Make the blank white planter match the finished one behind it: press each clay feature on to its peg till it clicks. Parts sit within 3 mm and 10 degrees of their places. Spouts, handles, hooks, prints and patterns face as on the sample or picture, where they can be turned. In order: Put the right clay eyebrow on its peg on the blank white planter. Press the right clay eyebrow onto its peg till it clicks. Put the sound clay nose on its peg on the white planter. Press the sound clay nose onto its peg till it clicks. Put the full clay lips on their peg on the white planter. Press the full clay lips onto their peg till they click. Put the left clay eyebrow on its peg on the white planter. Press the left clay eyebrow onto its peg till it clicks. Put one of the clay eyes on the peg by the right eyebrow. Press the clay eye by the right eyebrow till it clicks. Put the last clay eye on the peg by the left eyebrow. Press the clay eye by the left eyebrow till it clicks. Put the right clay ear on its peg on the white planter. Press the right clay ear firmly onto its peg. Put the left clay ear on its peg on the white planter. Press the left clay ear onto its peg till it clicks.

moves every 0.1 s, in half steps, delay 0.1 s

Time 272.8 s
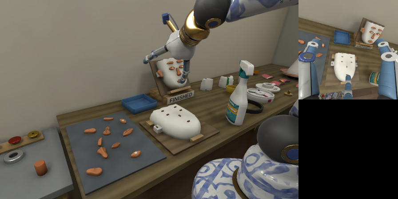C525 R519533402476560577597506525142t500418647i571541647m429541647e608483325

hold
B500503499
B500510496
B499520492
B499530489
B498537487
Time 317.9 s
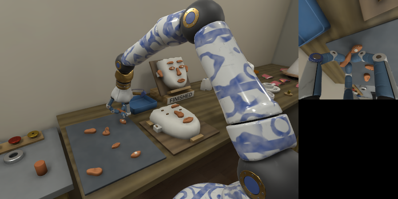C525 R472597425483596523458514410015t500483632i513508632m488508632e531502361

R568474497502584535500
R568476497497580532500t500503498m501496498
R568478499488580526500
R568478499479582522500
R566480500470580516500
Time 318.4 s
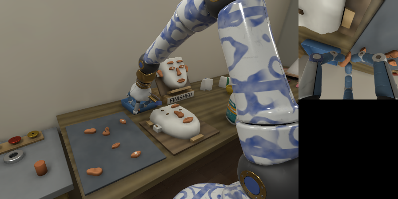C525 R490591424480591536406493465015t500483632i513508632m487508632e539489346

R567482501463580508500
R569486503458584503500
R567490503457584499500
R563496502462582497500
R561500502468580495500
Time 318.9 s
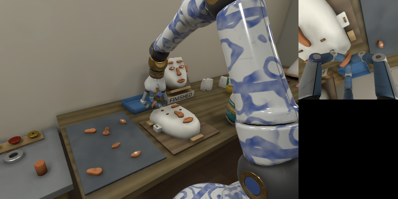C525 R508587423494599514410488543015t500483632i513508632m487508632e539489346

R547506500477564495500
R531510501484544496500
R516508502492522498500
R506504499497510497500i500498499m500498499
Rt500503499m500498500
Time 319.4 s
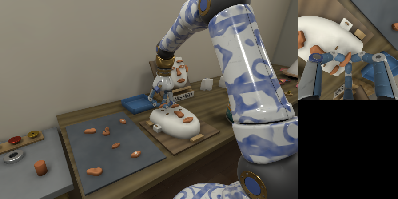C525 R518588423500600500437500577015t500483632i513508632m487508632e538493352

hold
Rt500503498
R499502504
R496506509
R496514509
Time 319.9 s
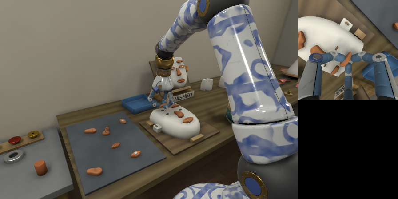C525 R517589423501600500437501578016t500483632i513508632m487508632e538493352

R497518503
R500518500
R500514500502500502500
R500512500
R500512500
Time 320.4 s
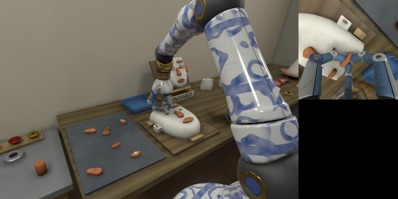C525 R517593424500600500437500578016t500483632i513508632m487508632e537495354

R500508500
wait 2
Rt500502499i500499500m500498499
Rt500501500m500499500
Rt500499500i501500500m499500500
Rt500498500i502501500m498501500
Rt500498500
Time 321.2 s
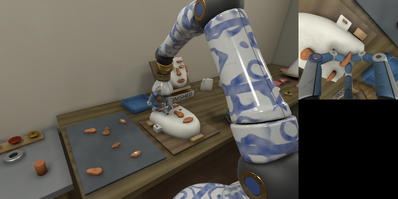C525 R517594424500600500437499578017t500482632i514508632m487508632e537495355

Rt500498500i502501500m498501500
R500494500
R500476500
R500464500m498501500
R500472498t500501500i501501500
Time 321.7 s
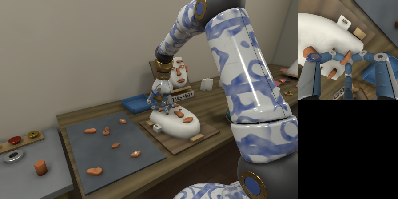C525 R517591424500600500437499578021t500480632i516509632m485509632e537494354

R500490500
Ri501501501
hold
R502500500t500504501i497498501m503498501
R506504499t500505500i496498500m504498500
R508506500i496497500m504497500
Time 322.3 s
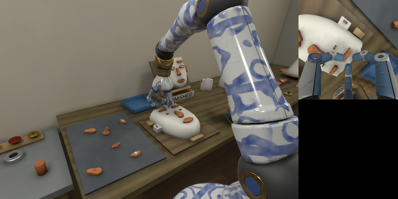C525 R517589424500600500437499578022t500481632i516510633m483510632e538494353

R506506499t500504500i495497500m505497500
Rt500504500
R500502500t500504500i495497500m504498500
R500504500t500504500i495497500m505497500
R500512500t500504500i495497500m505497500
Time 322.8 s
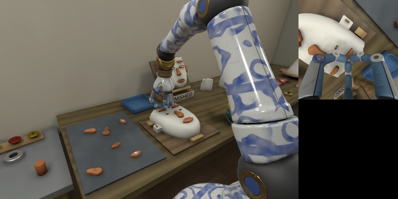C525 R518590424500600500437499578007t500489632i510506633m490506633e538494353

R500522500t500504501i495497500m505497500
R500530498t500505500m504498500
R500538500t500501500i498499499m502499499
R498540502t500503498i495497496m505497497
Ri495497497
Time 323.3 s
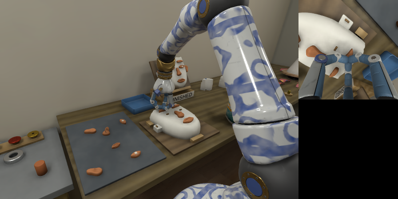C525 R518592424499600501437498578000t500492631i507504632m494504631e538494354

hold
R500534500
R500526500t500502502i495498500m503499501
R500504500496500499500t500496502i501502501m498502502
R496486501498504500500t500487504i510507502m489507503
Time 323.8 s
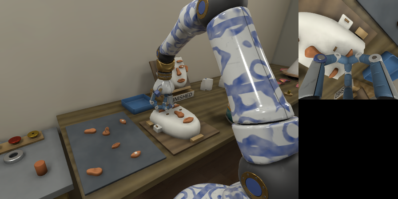C525 R518592424500600501437499578000t500492630i507503630m494503629e537494354

R482480500502514502500t500485503i515509502m484509503
R462480496507528506500t500487501i513508502m487508502
R432492493510550508500t500493500
R410504492512568511500
R399512492511578515500
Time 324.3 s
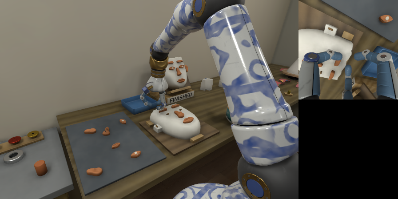C525 R507589424497600506461493592033t500475633i521512633m479512633e535493351

R399518494505582515500i501500500
R400524496497584512500
R402532496488584508500
R413542497483580502500
R431544497484570496500
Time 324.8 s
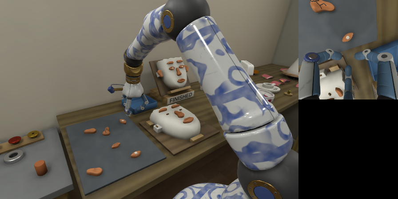C525 R481596423495600508534494594035t500474633i522513633m478513633e519499350

R456538496487552495500
R476526497491534496500
R492512498
hold
hold
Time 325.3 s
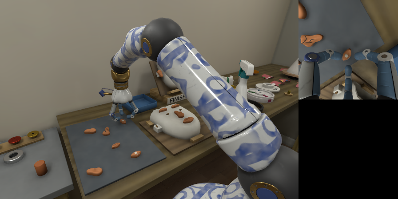C525 R473603422500600500564500577035t500474633i522513633m478513633e508511355

R502500500
hold
hold
R502508498500502500500
R502520498
R502528498
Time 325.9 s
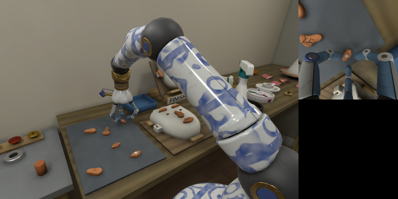C525 R474604422500600500564500577035t500474633i522513633m478513633e508511355

R502532498
R502522498
R500508500
hold
Rm499500500
Rt500501500i499500500m500499500
Rt500505500i496498500m504498500
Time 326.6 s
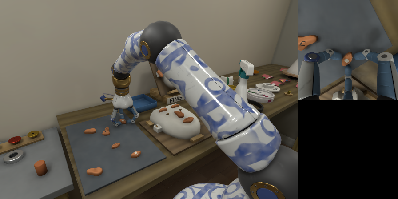C525 R474609422500600500564500577034t500474633i522512632m478513632e507513356

hold
Rt500504500i496498500m504498500
Rt500503500i496498500m504498500
Rt500503500i496498500m504498500
Ri496498500m504498500
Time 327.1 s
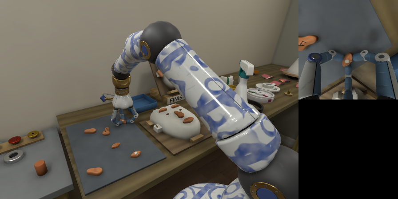C525 R474609422500600500564500577023t500480632i517510632m483510632e507513356

Rt500499500i499499500m500499500
Rt500501499i497498498m503498498
Rt500502498i496497497
Rt500504498m504498497
R502492500i496497498m504498498
R504480501t500503499
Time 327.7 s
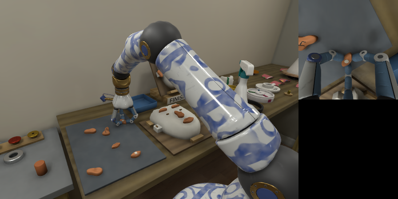C525 R474609422500600500564500577021t500480632i516509632m484509632e507513356

R518460502503494503500m503497499
R534444502507484506500
R561436503515470507500
R585436505523454507500
R601442506526444504500
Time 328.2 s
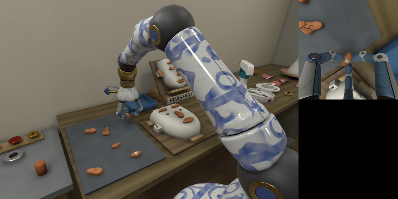C525 R481598422496600506555497584020t500480632i515509632m486509632e515503351

R609448506525440497500
R611460509517440489500m501496498
R613468509506438483500
R619476510494436480500
R616484512486438480500i499496498
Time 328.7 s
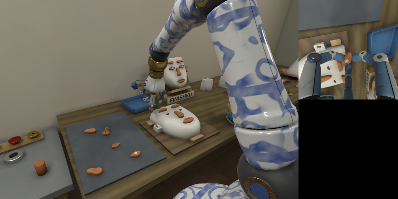C525 R509586424492598519503481598020t500480632i514509632m486509632e535488343

R610498513484440482500
R604512511481440485500
R578520507484452490500
R548524505487466493500
R520518502493482496500
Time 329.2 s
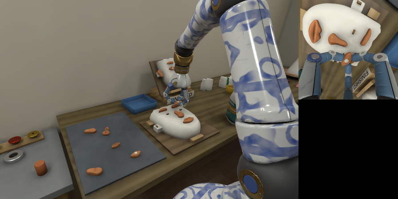C525 R536586426499600503452497588020t500480633i515509632m485509632e544490350

R506506501
hold
hold
R497506503
R498510508
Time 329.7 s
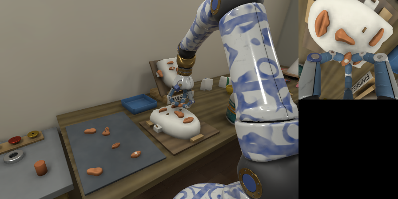C525 R539588426500600500445500583020t500480633i515509632m485509632e545492353

R498516508
R499518504
R500516500
R500514498
R500512500
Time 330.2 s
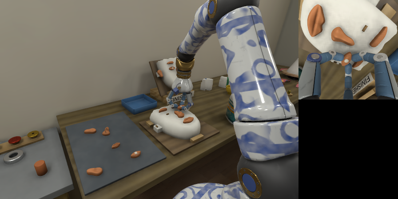C525 R538592427500600500445500584020t500480633i515509632m485509632e544493355

R500512500
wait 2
R500504500i499497500m500497500
hold
Rt500504498i499498500
Rt500501500i500499500m500499500
Rt500499500i500500499m500500499
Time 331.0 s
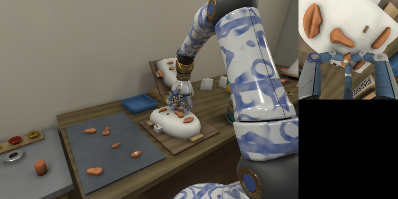C525 R538594427500600500445500584021t500479633i515508632m485508632e544494356

Rt500498500i501501499m499501499
Rt500498500i502501500m498501500
hold
R500498500t500498501
R500480500
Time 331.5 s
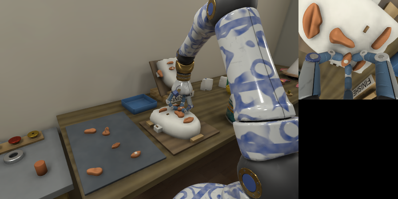C525 R538594427500600500445500584024t500478632i517509631m484509631e544494356

R500464500t500498501
R500470500t500501500i502501500m498501500
R500488500i502501501m498502501
Ri502501501
Ri501501501m498501501
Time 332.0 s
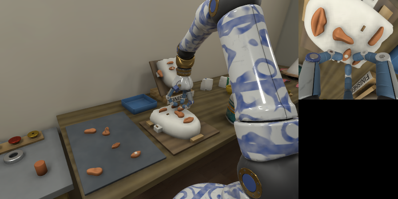C525 R538589427500600500445500584027t500477633i518510632m482511632e544493354

Rt500504500i498499501m501499501
R503504497t500506500i496498500m504497500
R505506495i495498500
Rt500504500i495498500m504497500
R502502498t500504500i496498500m504498500
R500502498i496497500m504498500
